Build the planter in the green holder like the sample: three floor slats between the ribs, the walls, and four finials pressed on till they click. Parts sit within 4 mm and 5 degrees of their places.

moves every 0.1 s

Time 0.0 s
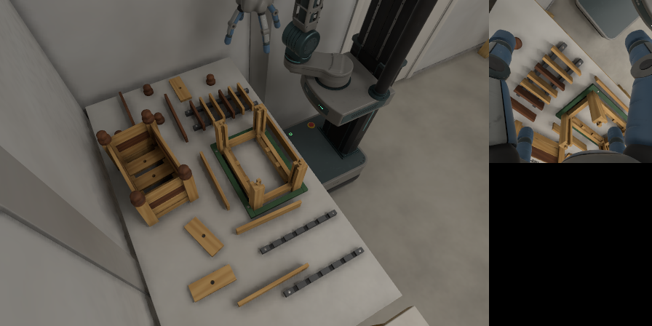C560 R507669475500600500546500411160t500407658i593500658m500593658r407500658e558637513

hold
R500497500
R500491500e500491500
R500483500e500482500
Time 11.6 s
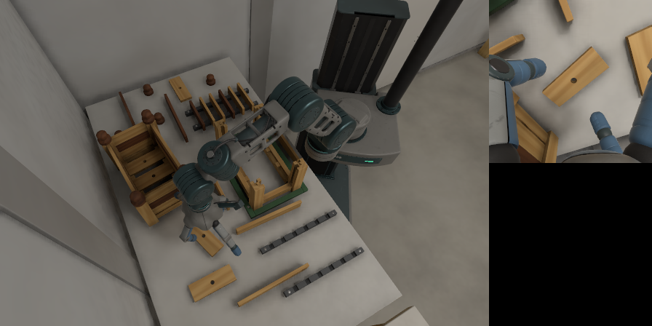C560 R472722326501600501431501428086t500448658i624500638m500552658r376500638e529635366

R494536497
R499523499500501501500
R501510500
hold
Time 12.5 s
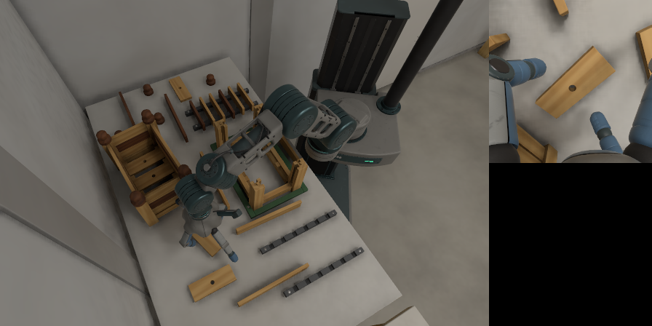C560 R471731325500600501430501429086t500448658i624500638m500552658r376500638e526639364

R500519502
R500518501
R500517500
R500515500
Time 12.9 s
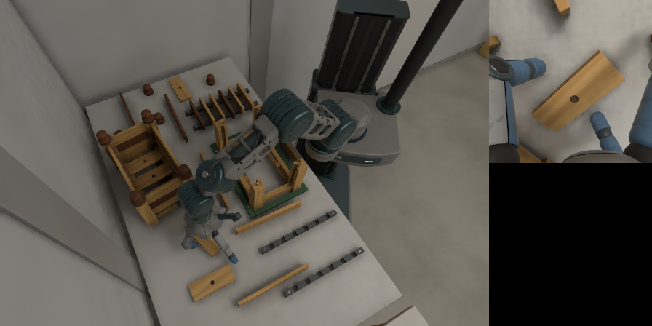C560 R471738326500600501430501429086t500448658i624500638m500552658r376500638e524642363

R500509500
hold
R500501501500500500500t500505500m500495500
hold
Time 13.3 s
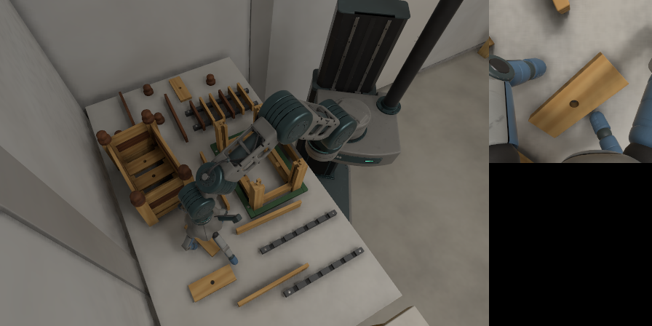C560 R471741326500600500430500429084t500448658i624500638m500552657r376500638e523642362

Rt500505500
Rt500505500m500495500
Rt500505500m500495500
Rt500506500m500495500
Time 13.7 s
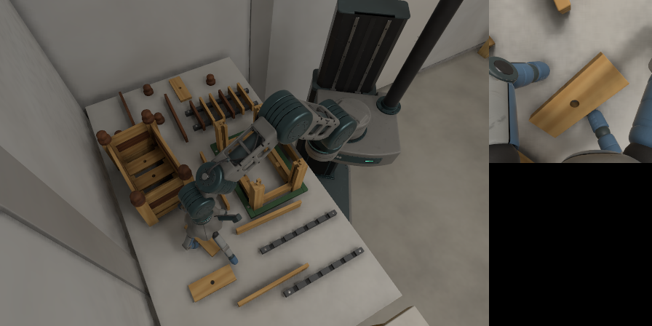C560 R471741326500600500430500429074t500454658i624500638m500547658r376500638e523642362

Rt500506500m500495500
Rt500506500m500495500
R501502499t500506500m500495500
Rt500506500m500495500
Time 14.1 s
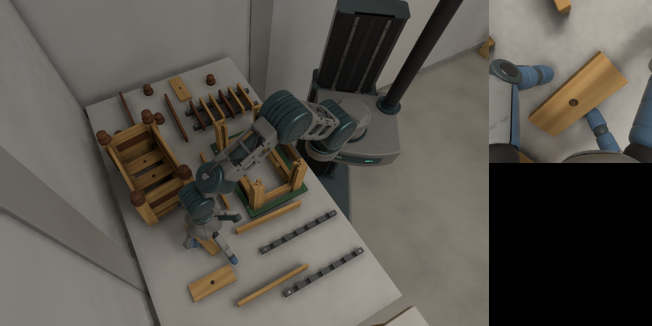C560 R471741326500600501430500429064t500460658i624500638m500543658r376500638e523642362

Rt500506500m500495500
Rt500506500m500495500
Rt500506500m500495500
Rt500506500m500495500
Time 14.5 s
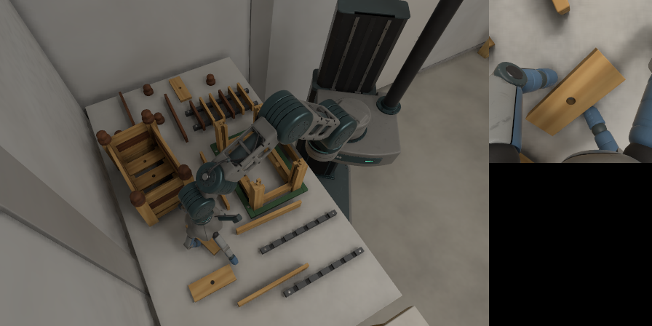C560 R471740326500600501430500429054t500466658i624500638m500539658r376500638e524642362

Rt500506500m500495500
R500502500t500506500m500494500
Rt500504500m500498500
Rt500510496i498500502m500485495r502500502
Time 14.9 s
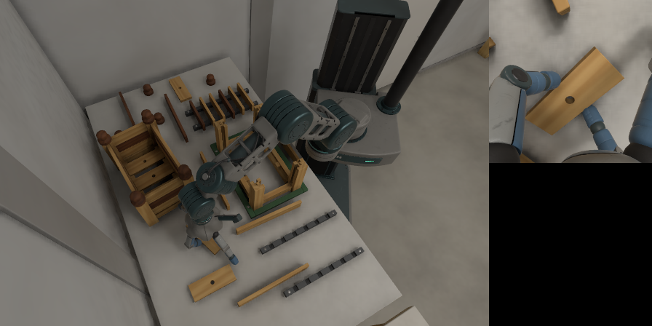C560 R471740326500600501430500429047t500470659i624500638m500537658r376500638e524642362

Rt500519490i494500505m500470486r505500505
Rt500526485i493500506m500460478r507500506
R500502501t500524487i493500505m500461479r507500505
Ri493500505r507500505
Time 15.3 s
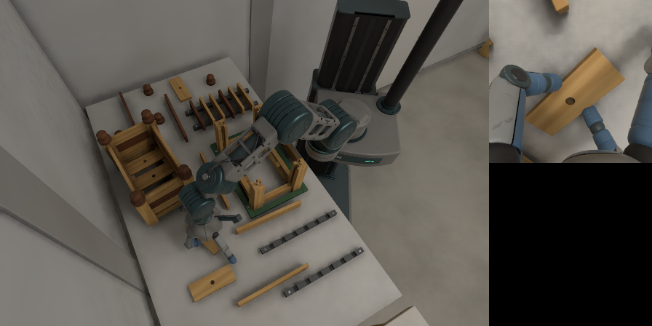C560 R471741325500600500430500429043t500473656i617500644m500535657r383500644e524642362

Ri493500505r507500505
Ri493500505r507500505
Ri493500505r507500505
R500500501i493500504r507500504
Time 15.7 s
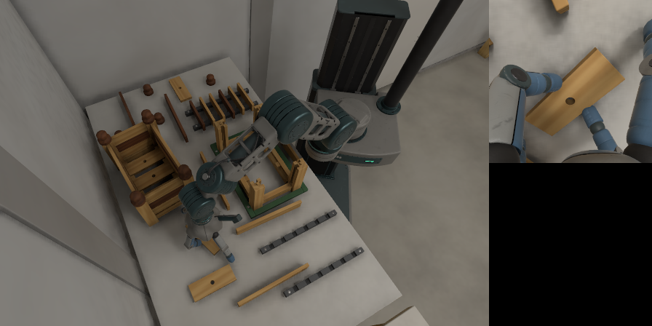C560 R471741325500600500430500429043t500473656i608500650m500535657r392500650e524642362

R500495501i493500504r507500504
R500488501i492500504r507500504
R500482501i493500504r507500504
R501478500
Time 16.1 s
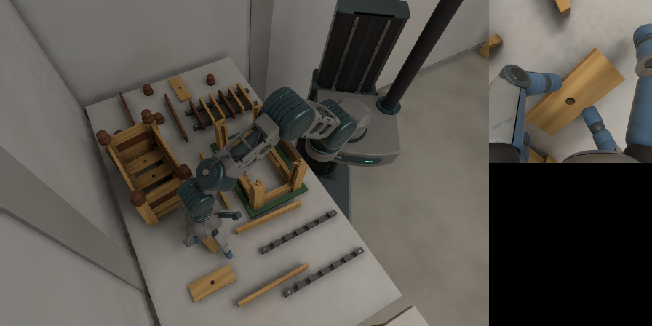C560 R471735326500600501430500429043t500473656i600500655m500535657r400500655e525640363

R500467500
R501455499
R500445500
R500440500
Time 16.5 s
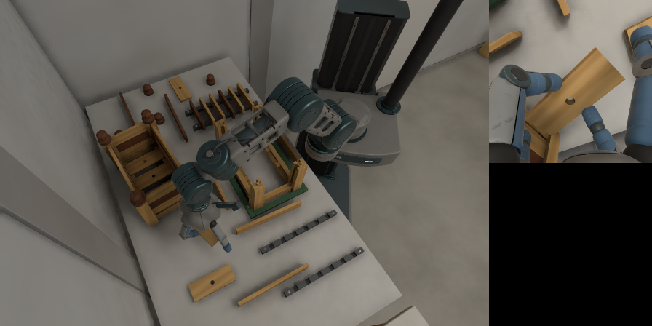C560 R471715326500600500430500429043t500473656i598500656m500535657r401500656e529636366

R500439500
R501441501
R504449508500505499500
R507460516500512500500
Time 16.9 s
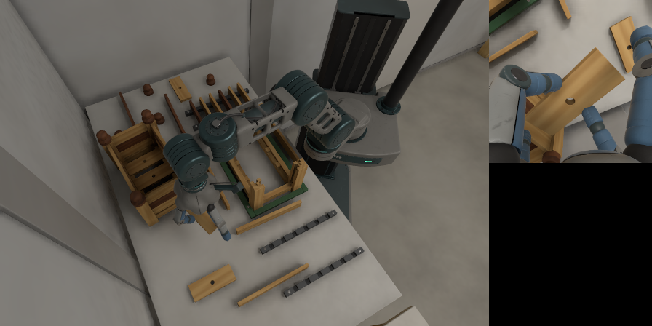C560 R472692328500600500426500432043t500473656i598500656m500535657r402500656e531633369

R509476522501516500500
R510489524501517500500e518490507
R510496524501518499500e521491505
R512498525500518499500e521491508
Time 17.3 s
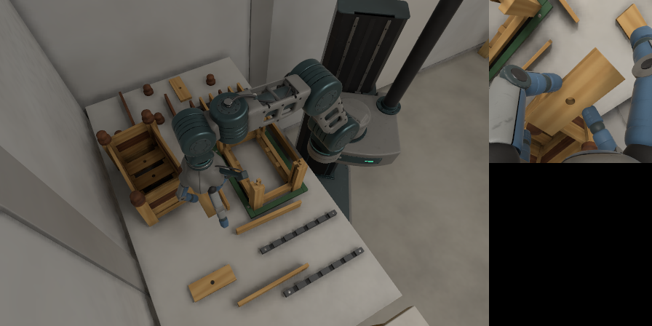C560 R476687338500600500412500453043t500473656i598500656m500535657r402500656e538628372

R516502534500524500500
R519505546500533500500
R523509554500538500500
R524513556501540499500
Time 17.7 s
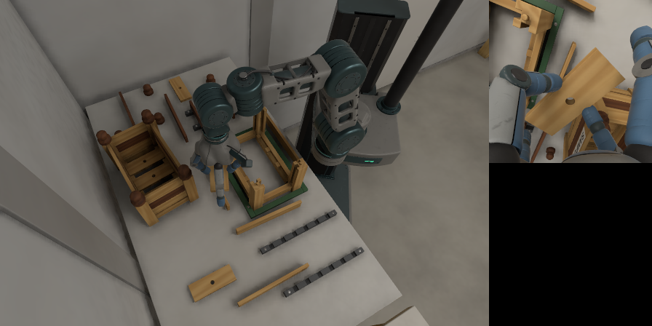C560 R485690358500600500400500500043t500473656i598500656m500535657r402500656e551622380

R524517554501539499500t500522489i499500500m500460478r501500500
R523520553501539500500
R523523553501538500500
R523525552501537499500
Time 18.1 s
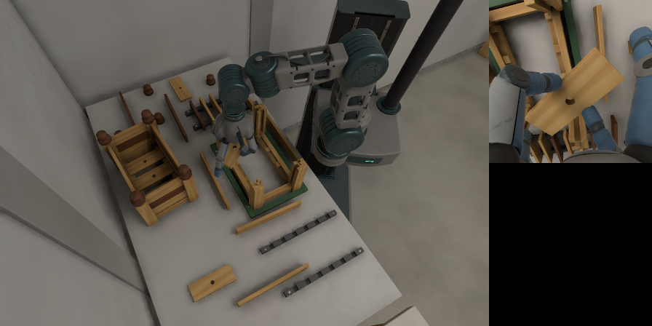C560 R494699381500600500416500555043t500473656i597500656m500535657r403500656e564620386

R521528550500536499500
R520532548501535500500
R517536539501528500500
R512538527501520500500
